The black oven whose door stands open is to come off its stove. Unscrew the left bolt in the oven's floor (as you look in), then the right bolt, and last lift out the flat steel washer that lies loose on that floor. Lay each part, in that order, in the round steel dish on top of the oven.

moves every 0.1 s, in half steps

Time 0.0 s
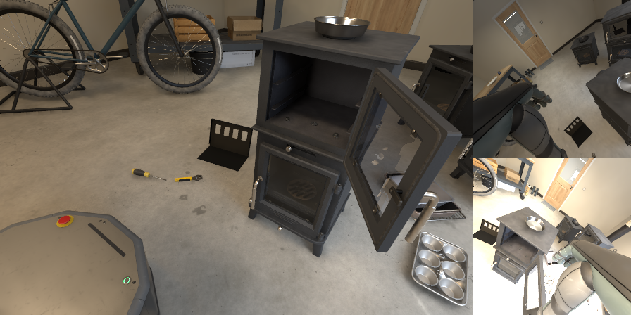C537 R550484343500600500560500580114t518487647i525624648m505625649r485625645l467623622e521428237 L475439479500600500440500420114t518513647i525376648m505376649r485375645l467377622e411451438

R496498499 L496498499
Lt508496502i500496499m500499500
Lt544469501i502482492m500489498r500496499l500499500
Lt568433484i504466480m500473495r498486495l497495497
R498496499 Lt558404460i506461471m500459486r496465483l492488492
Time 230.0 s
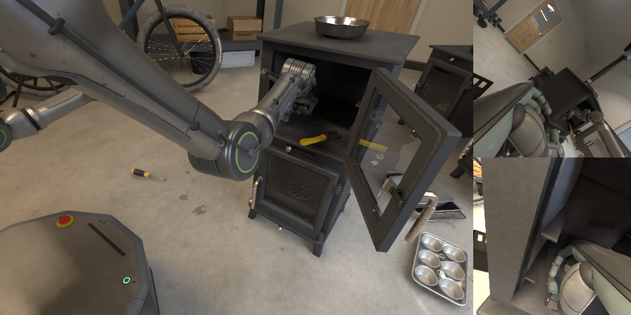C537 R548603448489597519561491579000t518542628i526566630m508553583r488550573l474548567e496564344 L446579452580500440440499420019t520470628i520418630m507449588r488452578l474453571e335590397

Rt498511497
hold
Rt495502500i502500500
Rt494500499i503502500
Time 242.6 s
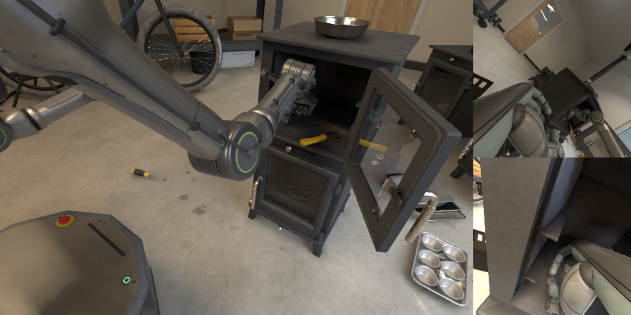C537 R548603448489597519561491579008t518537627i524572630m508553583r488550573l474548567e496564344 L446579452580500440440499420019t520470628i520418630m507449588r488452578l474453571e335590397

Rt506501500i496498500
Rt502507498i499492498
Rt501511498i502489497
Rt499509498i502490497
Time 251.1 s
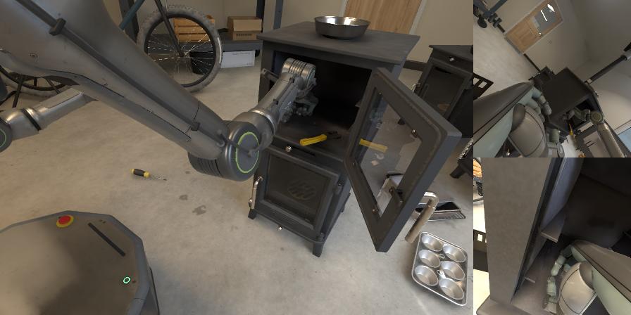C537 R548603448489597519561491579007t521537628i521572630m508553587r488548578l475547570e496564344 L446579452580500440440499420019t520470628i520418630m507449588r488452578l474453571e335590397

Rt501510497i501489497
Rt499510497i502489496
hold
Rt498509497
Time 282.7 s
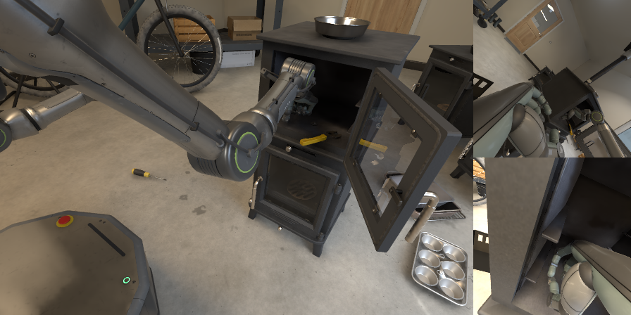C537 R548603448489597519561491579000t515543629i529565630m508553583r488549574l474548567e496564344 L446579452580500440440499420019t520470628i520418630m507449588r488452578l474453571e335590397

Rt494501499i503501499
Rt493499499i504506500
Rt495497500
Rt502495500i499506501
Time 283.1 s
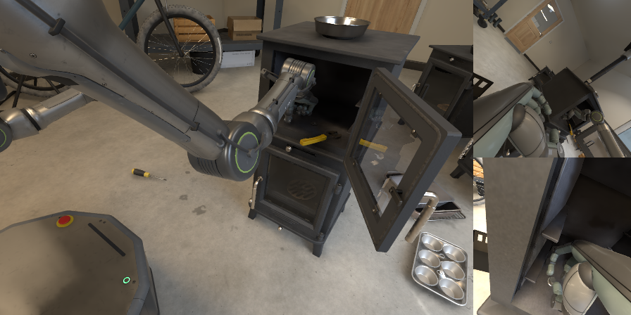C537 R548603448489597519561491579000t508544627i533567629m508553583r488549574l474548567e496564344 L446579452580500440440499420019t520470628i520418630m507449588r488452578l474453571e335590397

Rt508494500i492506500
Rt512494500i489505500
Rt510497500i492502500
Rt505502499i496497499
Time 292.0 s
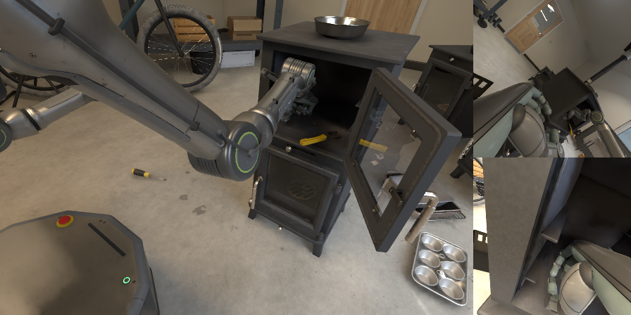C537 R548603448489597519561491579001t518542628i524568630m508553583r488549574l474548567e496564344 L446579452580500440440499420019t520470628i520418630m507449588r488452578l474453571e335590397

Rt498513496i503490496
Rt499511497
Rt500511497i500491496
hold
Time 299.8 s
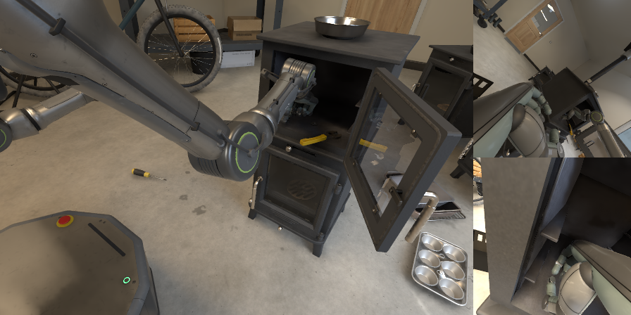C537 R548603448489597519561491579009t521537628i521575629m507552588r488548578l475546571e496564344 L446579452580500440440499420019t520470628i520418630m507449588r488452578l474453571e335590397

R498496499502498501500
hold
hold
R498498499500500500500
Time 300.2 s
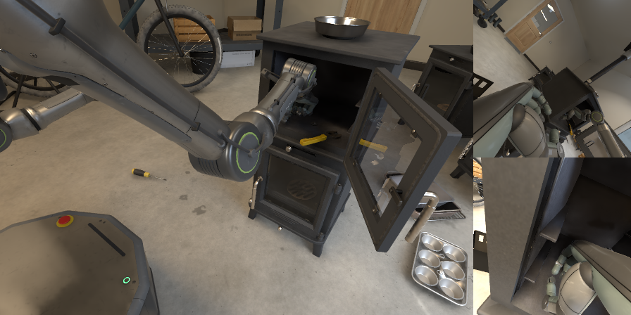C537 R548603448488597520560491579008t521537628i521575629m507552588r488548578l475546571e496564344 L446579452580500440440499420019t520470628i520418630m507449588r488452578l474453571e335590397

Rt500501500i500499500
Rt500504500i500496500
Rt500505500i500495500
Ri501495500
Rt500498499i501495500
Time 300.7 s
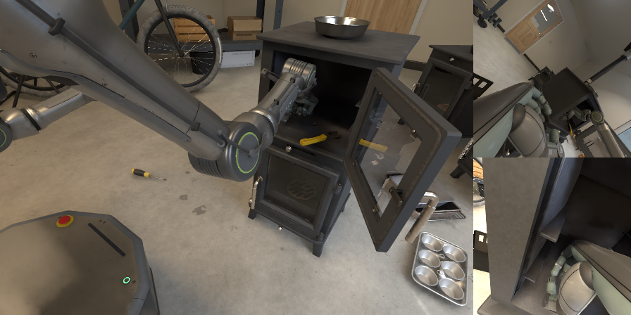C537 R548603448488597520560491579003t521540629i522570630m507552588r488548578l475546571e496564344 L446579452580500440440499420019t520470628i520418630m507449588r488452578l474453571e335590397

R500498500t500498499i501495500
Rt500500499i500499499
Rt500504499i500498498m500500498r500500499l500500499
Rt500505499i500497498m500500496r500500496l500500497
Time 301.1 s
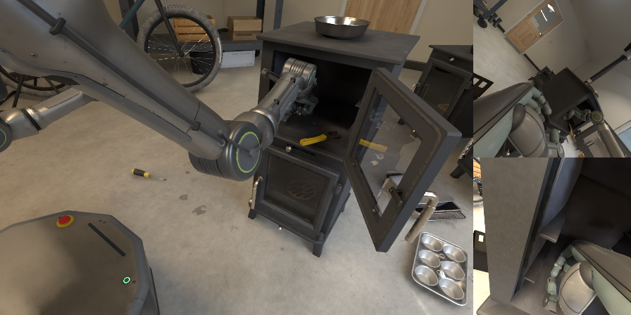C537 R548603448488597520560491579002t521540627i522568629m507552587r488548578l475546571e496564344 L446579452580500440440499420019t520470628i520418630m507449588r488452578l474453571e335590397

Ri500498499l501500497
Rt500503499i500497499m500500496r500500496l501500497
Rm500500496r500501497l501501497
Rt501504499l500501498
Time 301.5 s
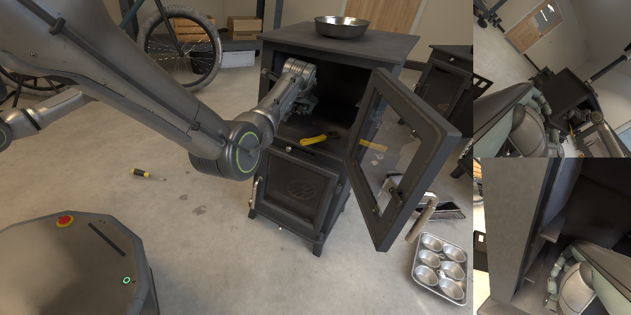C537 R548603448488597520560491579001t521541628i522568629m507552582r489549573l475547566e496564344 L446579452580500440440499420019t520470628i520418630m507449588r488452578l474453571e335590397

hold
Rl500501499
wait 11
Rt501505498i501496498m500500501r500500501l500500501
Rt500497500i500503500m500500503r500500502l500500502
Rt500496500i500505500m500500504r500500503l500500503
Rm500500504r500500503
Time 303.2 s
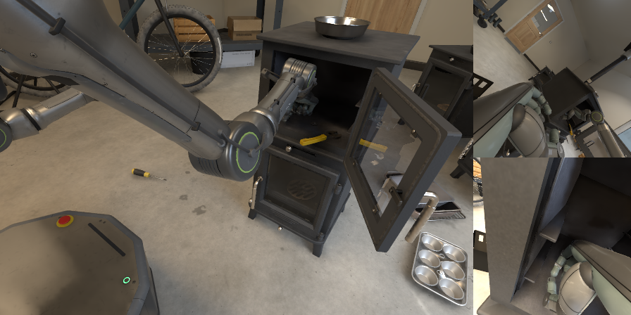C537 R548603448488597520560491579004t521539628i522570629m507552584r489549574l474548567e496564344 L446579452580500440440499420019t520470628i520418630m507449588r488452578l474453571e335590397

Rt501498500r500500503l501500502
Rt501499500i499501500m500501502r500500503l501500502
Ri499499500m500501502
Rt500502499i500496499r500500502l500500502
Rt500508498i501492498m500500502
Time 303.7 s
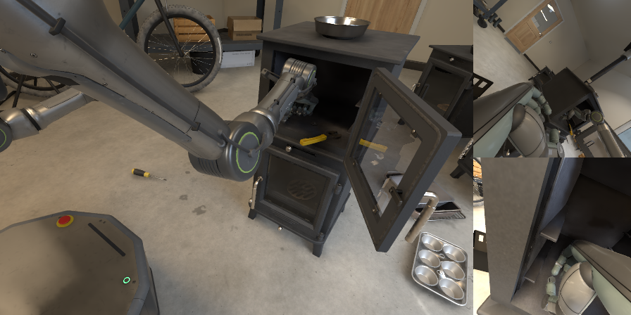C537 R548603448488597520560491579007t522538628i521572629m508552587r489549578l475548570e496564344 L446579452580500440440499420019t520470628i520418630m507449588r488452578l474453571e335590397

Rt501511497i502489497
Rt499509498i502491497r500500501
hold
Rt498509497i502492496m500500501
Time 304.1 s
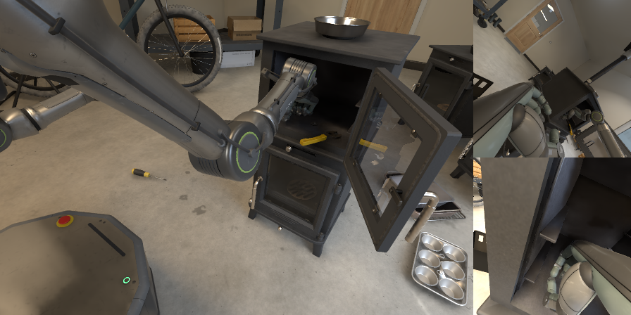C537 R548602448488597520560491579001t521541628i523568629m508552589r489549579l475548571e496564344 L446579452580500440440499420019t520470628i520418630m507449588r488452578l474453571e335590397

Rt498509497l500500501
Rt497510497i502491496
Ri502491496r500500501
Rt497511496i502490496
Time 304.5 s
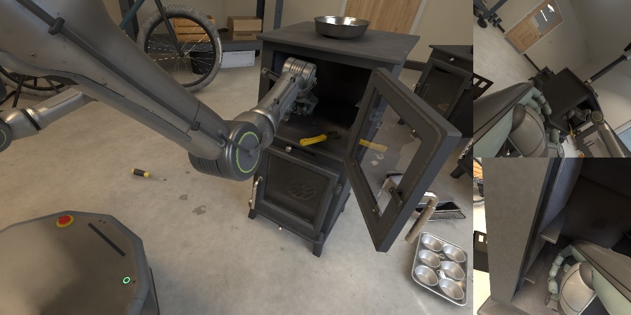C537 R548602448488597520560491579000t518542628i526567630m508552589r489549580l475548572e496564344 L446579452580500440440499420019t520470628i520418630m507449588r488452578l474453571e335590397

hold
Rt498511496i500490495
Rt495503499i503498499
Rt493501499i503502499
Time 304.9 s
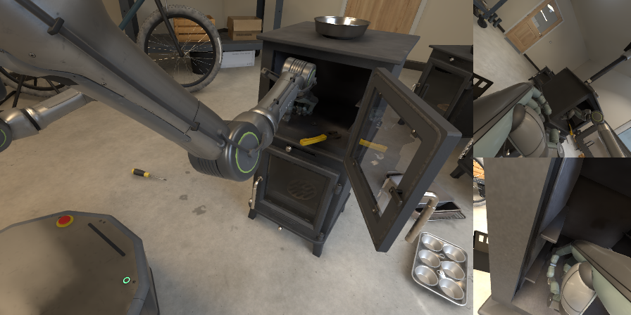C537 R547602448488597520560491579000t514544628i530562629m508552589r489549580l475548572e496564344 L446579452580500440440499420019t520470628i520418630m507449588r488452578l474453571e335590397

Rt494499500i503505501m500501501
Rt498497500i501505500
Rt504494500i496505500
Rt510494501i491505500
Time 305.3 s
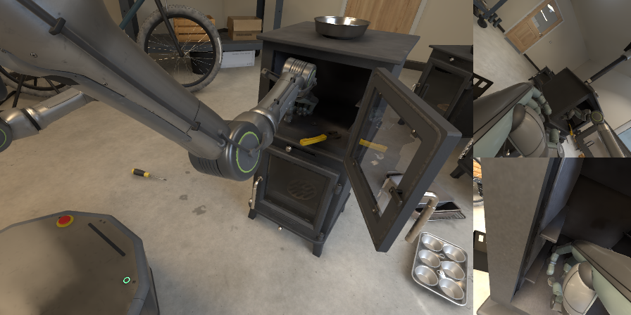C537 R548603448488597520560491579001t510542627i531568629m508553590r489549580l475548572e496564344 L446579452580500440440499420019t520470628i520418630m507449588r488452578l474453571e335590397

Rt512495500i490504500
Rt508499500i493500500
Rt504505499i498495499
Rt501510497i501490497
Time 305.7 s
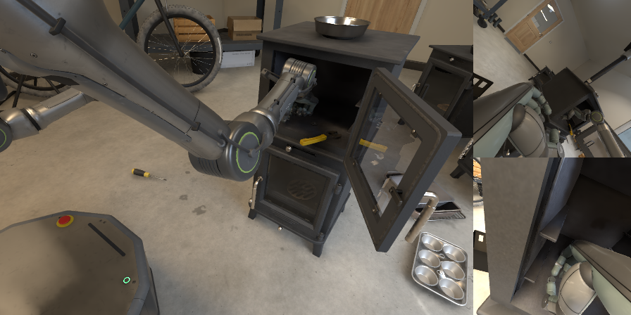C537 R548603448488597520560491579005t522539627i522570629m508553590r489549580l475548572e496564344 L446579452580500440440499420019t520470628i520418630m507449588r488452578l474453571e335590397

Rt501511497i502490497
Rt499509497i502491496
Rt498509497
Rt497509496
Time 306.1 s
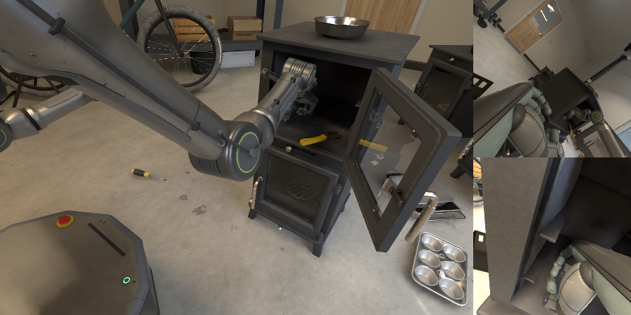C537 R548603448488597520560491579002t521541628i523568630m508553590r489549580l475548572e496564344 L446579452580500440440499420019t520470628i520418630m507449588r488452578l474453571e335590397

Rt497510496i503490495
Rt496511496
hold
Rt499511497i501490496
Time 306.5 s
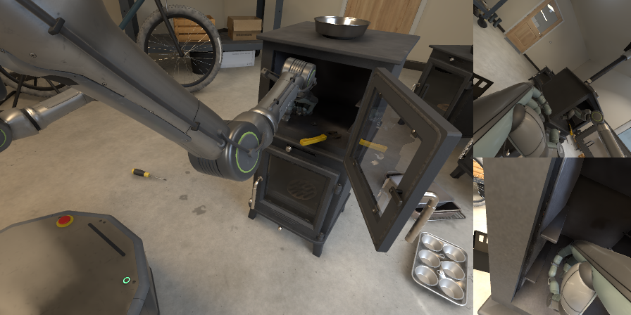C537 R548602448488597520560491579000t515543628i527567630m508553590r489549580l475548572e496564344 L446579452580500440440499420019t520470628i520418630m507449588r488452578l474453571e335590397

Rt500511497i500490496
hold
Rt495501499i503500499
Rt493499499i503503499
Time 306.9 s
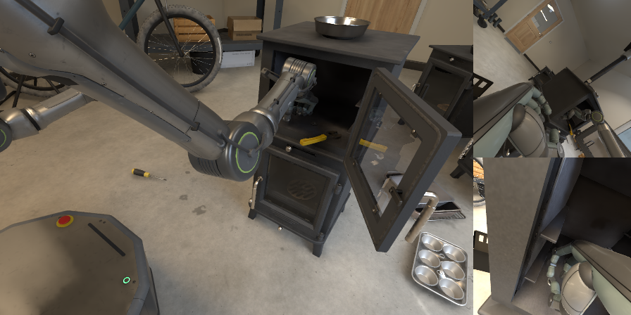C537 R548603448488597520560491579000t512544628i531564629m508553590r489549580l475548572e496564344 L446579452580500440440499420019t520470628i520418630m507449588r488452578l474453571e335590397

Rt495498499
Rt501495500i498506500
Rt508494501i493506500
Rt512495501i490505500
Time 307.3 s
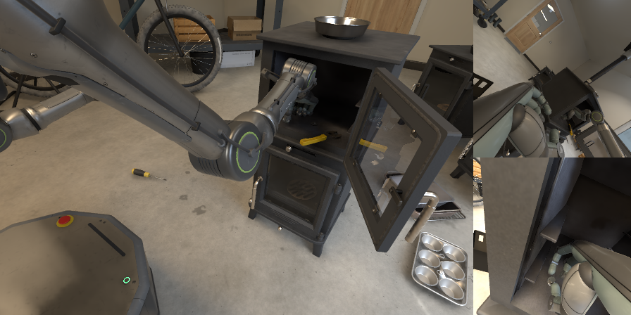C537 R548603448488597520560491579005t515539628i528571629m508553590r489549580l475548572e496564344 L446579452580500440440499420019t520470628i520418630m507449588r488452578l474453571e335590397

Ri492501500
Rt505503499i496496499
Rt502508498i500491498
Rt501511497i501489497
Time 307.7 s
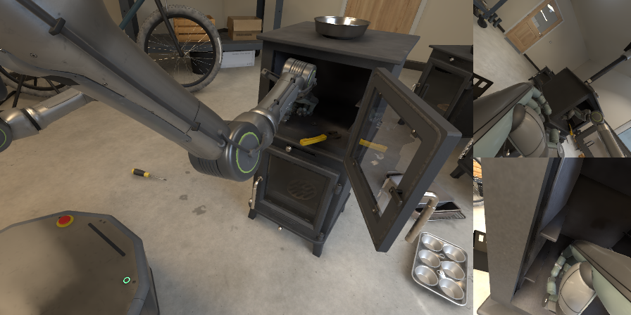C537 R548603448488597520560491579004t521539628i522569629m508553590r489549580l475548572e496564344 L446579452580500440440499420019t520470628i520418630m507449588r488452578l474453571e335590397

Rt499510497i502491497
Ri502491496
Rt498511495
Rt498511495i503490495
Rt497512495
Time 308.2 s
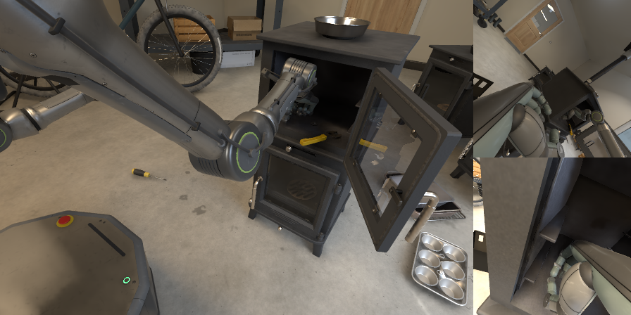C537 R548603448488597520560491579003t519540629i523568630m508553590r489549580l475548572e496564344 L446579452580500440440499420019t520470628i520418630m507449588r488452578l474453571e335590397

Rt498513495i503490495
Rt498511496i501490495
Rt499512497i500490496
hold
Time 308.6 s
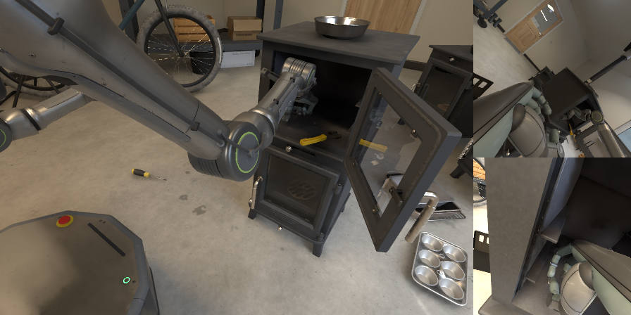C537 R547602448488597520560491579000t515543628i529564629m508553590r489549580l475548572e496564344 L446579452580500440440499420019t520470628i520418630m507449588r488452578l474453571e335590397

Rt495502500i502500500
Rt494500500i503503500
Rt494498500i503505500
Rt499496500i500505500
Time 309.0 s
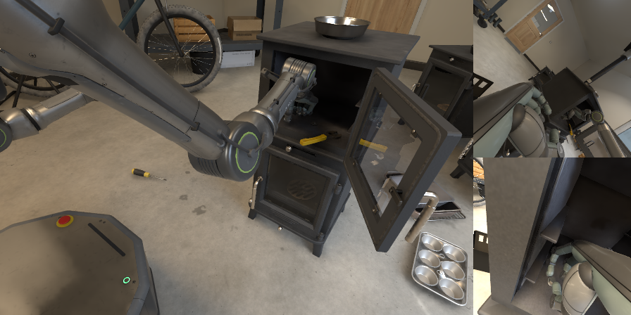C537 R548602448488597520560491579000t509543628i532566630m508553590r489549580l475548572e496564344 L446579452580500440440499420019t520470628i520418630m507449588r488452578l474453571e335590397

Rt506495500i495506500
Rt511494501i491505500
Rt511496501i490503500
Rt507500500i494499499
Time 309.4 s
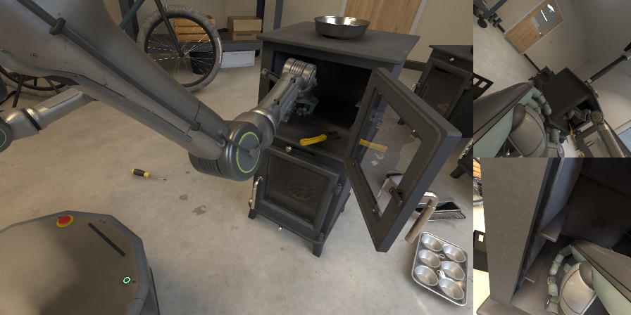C537 R548603448488597520560491579007t519538628i524572629m508553590r489549580l475548572e496564344 L446579452580500440440499420019t520470628i520418630m507449588r488452578l474453571e335590397

Rt503506498i499493498
Rt501511497i501489497
Rt499511497i502490497
hold
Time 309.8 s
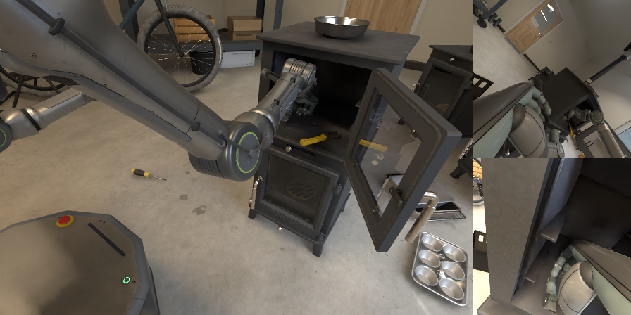C537 R548603448488597520560491579003t521539629i522568629m508553590r489549580l475548572e496564344 L446579452580500440440499420019t520470628i520418630m507449588r488452578l474453571e335590397

Rt498511495i502491496
Ri502491496
Rt498512495i503491496
Rt498512495
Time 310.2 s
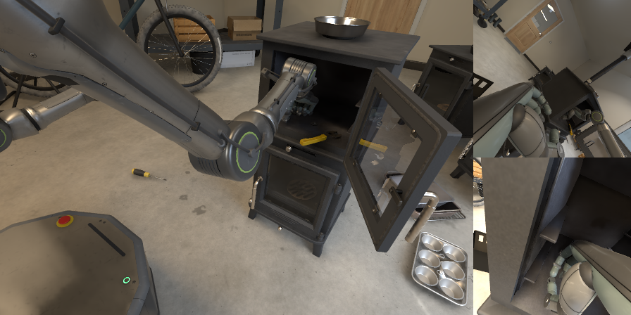C537 R548602448488597520560491579002t518540629i524567630m508553590r489549580l475548572e496564344 L446579452580500440440499420019t520470628i520418630m507449588r488452578l474453571e335590397

Rt498513495i502490495
hold
Rt499512497i500490496
Rt495503500i502498500
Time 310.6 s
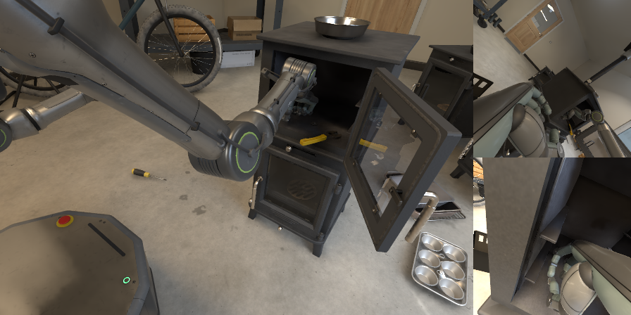C537 R548602448488597520560491579000t515543628i530564630m508553590r489549580l475548572e496564344 L446579452580500440440499420019t520470628i520418630m507449588r488452578l474453571e335590397

Rt494501500i503501500
Rt493499499i503506500
Rt497497500i502505500
Rt503494500i497505500
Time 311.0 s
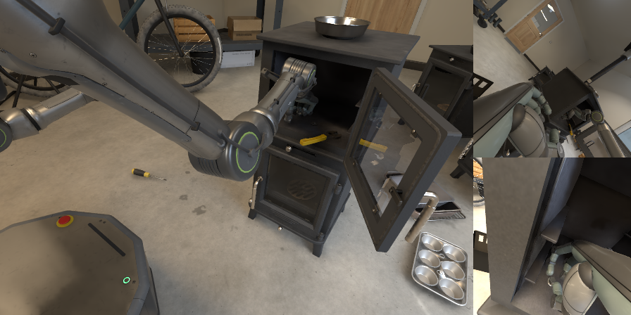C537 R548602448488597520560491579000t509544627i533567629m508553590r489549580l475548572e496564344 L446579452580500440440499420019t520470628i520418630m507449588r488452578l474453571e335590397

Rt509494500i492505500
Rt512495501i489504500
Rt509498500i493501500
Rt504504499i497496499
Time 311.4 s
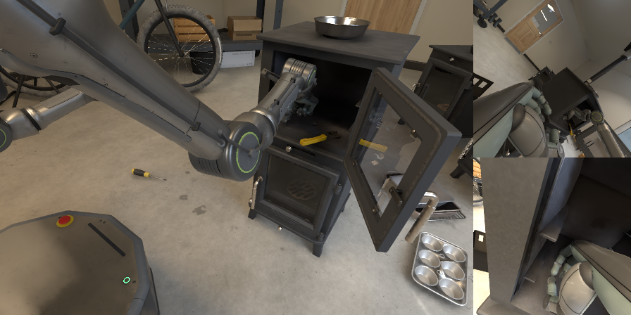C537 R548603448488597520560491579007t521538628i522572629m508553590r489549580l475548572e496564344 L446579452580500440440499420019t520470628i520418630m507449588r488452578l474453571e335590397

Rt502509497i501491497
Rt501511497i502489497
Rt499510497
Rt498511496i501491496
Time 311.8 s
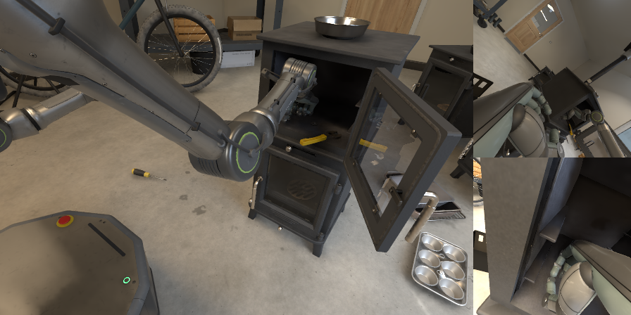C537 R548602448488597520560491579004t522539629i523568630m508553590r489549580l475548572e496564344 L446579452580500440440499420019t520470628i520418630m507449588r488452578l474453571e335590397

Ri502491495
Rt497512495
Ri503490495
Rt498511496i502490495
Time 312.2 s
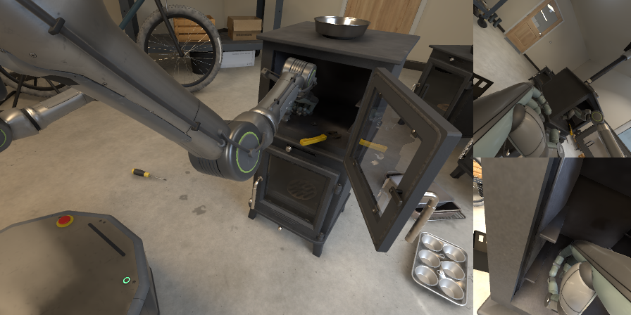C537 R548602448488597520560491579001t518542628i525568630m508553590r489549580l475548572e496564344 L446579452580500440440499420019t520470628i520418630m507449588r488452578l474453571e335590397

Rt498512497i501489495
hold
hold
Rt496501500i503499499
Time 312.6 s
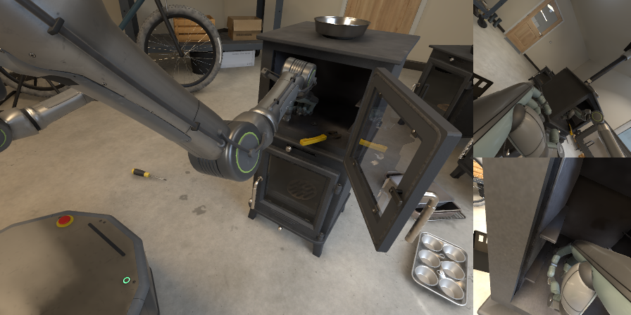C537 R548602448488597520560491579000t514544628i529565630m508553590r489549580l475548572e496564344 L446579452580500440440499420019t520470628i520418630m507449588r488452578l474453571e335590397

Rt494499499i504502499
hold
Rt500496500i500505500
Rt507494501i494506500
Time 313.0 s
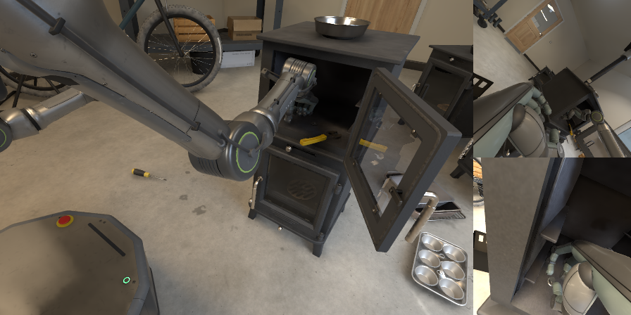C537 R548603448488597520560491579000t509543627i533567629m508553590r489549580l475548572e496564344 L446579452580500440440499420019t520470628i520418630m507449588r488452578l474453571e335590397

Rt511494501i489505500
Rt511496501
Rt506501499i495497499
Rt503507498i500492498
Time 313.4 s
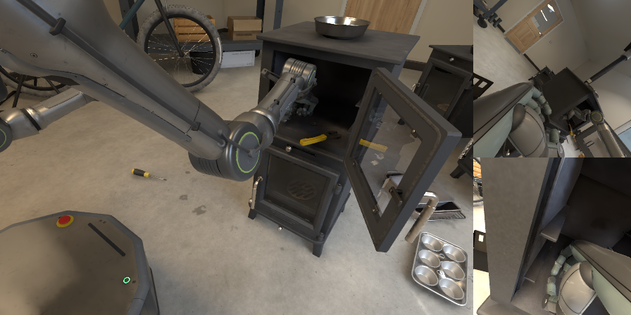C537 R548603448488597520560491579007t522538628i522572629m508553590r489549580l475548572e496564344 L446579452580500440440499420019t520470628i520418630m507449588r488452578l474453571e335590397

Rt501511497i502489497
Rt499511497i502491497
Rt498511496i501491496
hold
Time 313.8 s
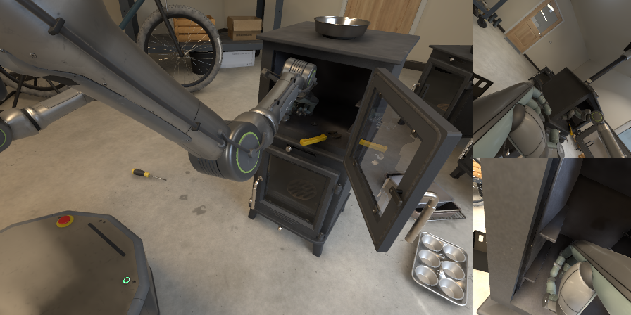C537 R548603448488597520560491579004t521539629i523569630m508553590r489549580l475548572e496564344 L446579452580500440440499420019t520470628i520418630m507449588r488452578l474453571e335590397

Rt497511495i502490495
Rt497512495i503490495
Rt497513495i504489495
Rt498513496
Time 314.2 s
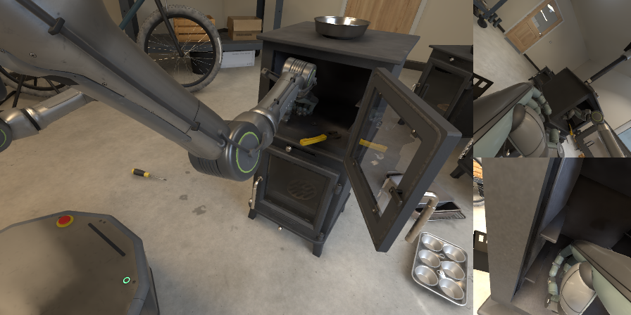C537 R548602448488597520560491579002t517541628i526568630m508553590r489549580l475548572e496564344 L446579452580500440440499420019t520470628i520418630m507449588r488452578l474453571e335590397

Rt499513496i501489495
hold
Rt497502500i501498499
Rt496499500i503503500
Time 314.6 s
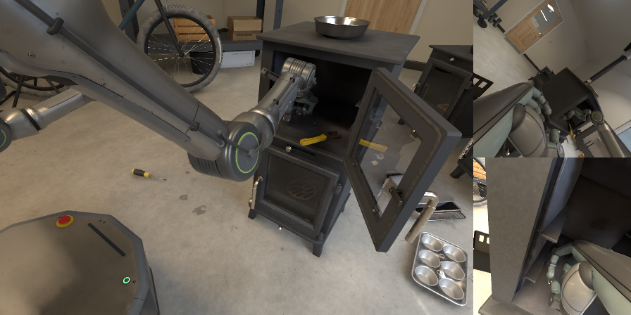C537 R547602448488597520560491579000t513545628i530562629m508553590r489549580l475548572e496564344 L446579452580500440440499420019t520470628i520418630m507449588r488452578l474453571e335590397

Rt495498500i503505501
Rt498496500i502505500
Rt504494501i496506500
Rt510494501i491506500
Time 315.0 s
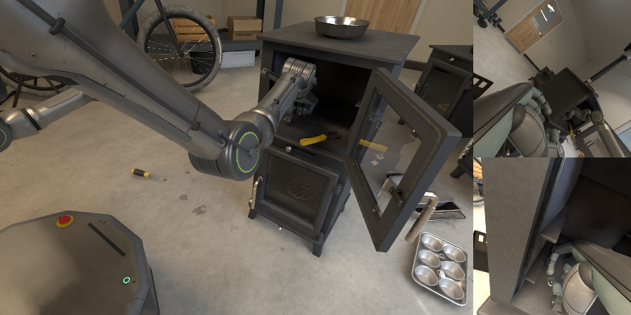C537 R548603448488597520560491579001t510542627i532569629m508553590r489549580l475548572e496564344 L446579452580500440440499420019t520470628i520418630m507449588r488452578l474453571e335590397

Rt512495501i490504500
Rt508499500i493500500
Rt504505499i498494499
Rt501510497i501490497
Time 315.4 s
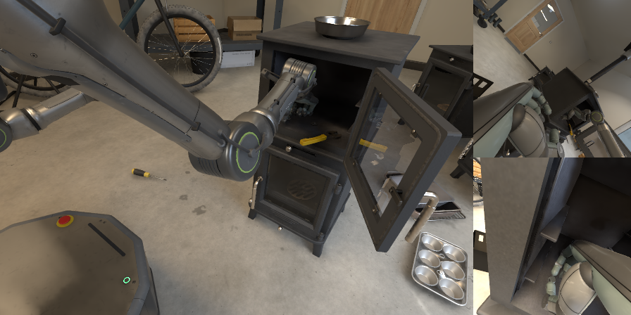C537 R548603448488597520560491579005t522539628i522570629m508553590r489549580l475548572e496564344 L446579452580500440440499420019t520470628i520418630m507449588r488452578l474453571e335590397

Rt501511497i502489497
Rt498510496i501491496
Rt498511496
Rt497511495i502491495
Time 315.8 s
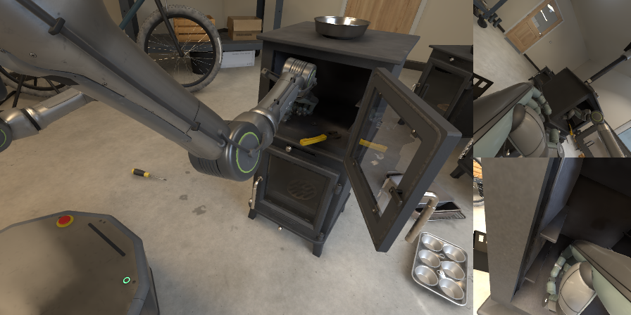C537 R548603448488597520560491579004t521539629i522568630m508553590r489549580l475548572e496564344 L446579452580500440440499420019t520470628i520418630m507449588r488452578l474453571e335590397

Rt497512495i503490495
Rt497512495i504490495
Rt497513495i503489495
Rt498513496
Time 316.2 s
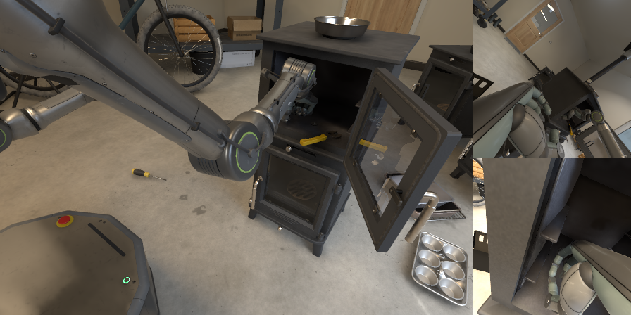C537 R548603448488597520560491579002t517540629i527566630m508553590r489549580l475548572e496564344 L446579452580500440440499420019t520470628i520418630m507449588r488452578l474453571e335590397

Rt499514496i500490496
hold
Rt496503499i503500499
Rt494501499i503504500
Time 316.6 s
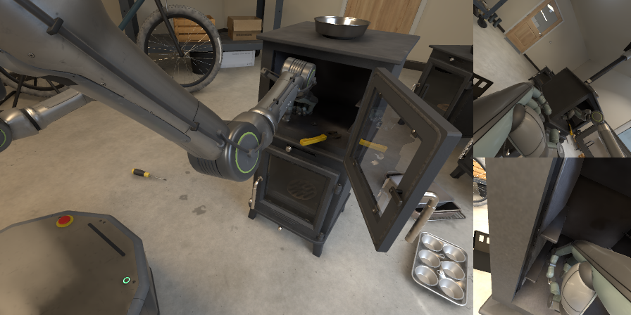C537 R547602448488597520560491579000t513542629i531562629m508553590r489549580l475548572e496564344 L446579452580500440440499420019t520470628i520418630m507449588r488452578l474453571e335590397

Rt496499499i503505500
Rt502496499i499506500
Rt509495500i493506500
Rt512496500i489505500
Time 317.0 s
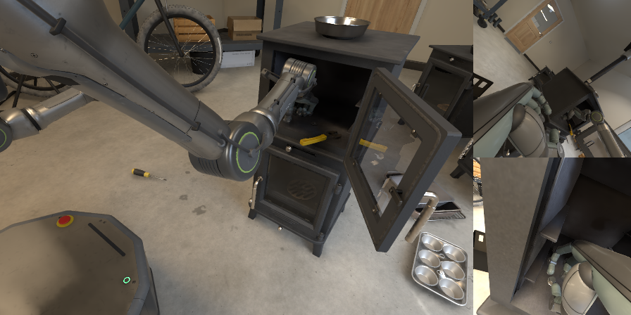C537 R548603448488597520560491579004t513540628i530570629m508553590r489549580l475548572e496564344 L446579452580500440440499420019t520470628i520418630m507449588r488452578l474453571e335590397

Rt509498500i491502500
Rt505503499i496496499
Rt502508498i500491498
Rt501511497i502489497
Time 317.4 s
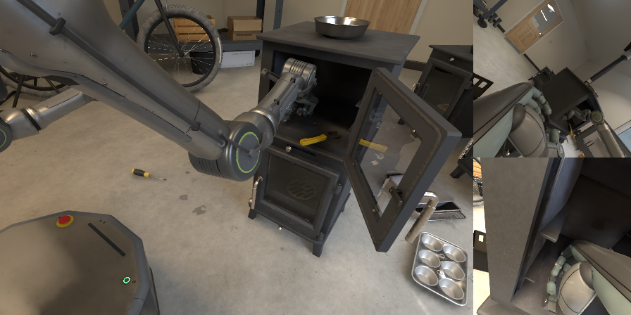C537 R548603448488597520560491579004t522539628i522569629m508553590r489549580l475548572e496564344 L446579452580500440440499420019t520470628i520418630m507449588r488452578l474453571e335590397

Rt499510497i502491497
hold
Rt498511495
Rt498511495i502491495
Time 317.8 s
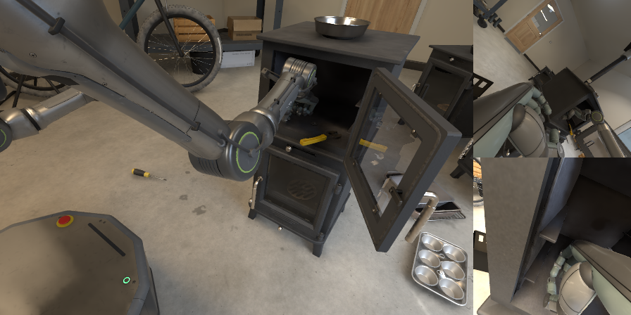C537 R548602448488597520560491579003t520540629i523568630m508553590r489549580l475548572e496564344 L446579452580500440440499420019t520470628i520418630m507449588r488452578l474453571e335590397

Rt498512495i503491495
Rt498513495
Ri501490496
Rt499513496i500490496
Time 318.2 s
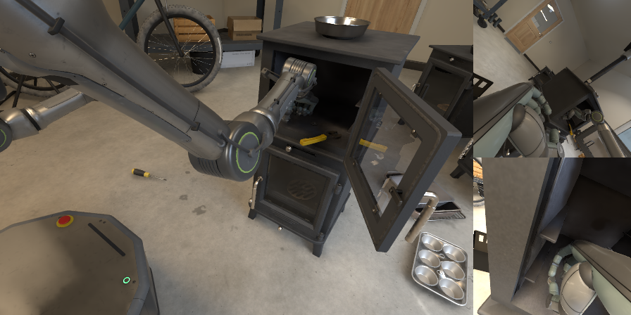C537 R548602448488597520560491579001t515541629i528566630m508553590r489549580l475548572e496564344 L446579452580500440440499420019t520470628i520418630m507449588r488452578l474453571e335590397

Rt500513496
Rt496504499i503499499
Rt494502499i503502500
Rt495501499i503504500
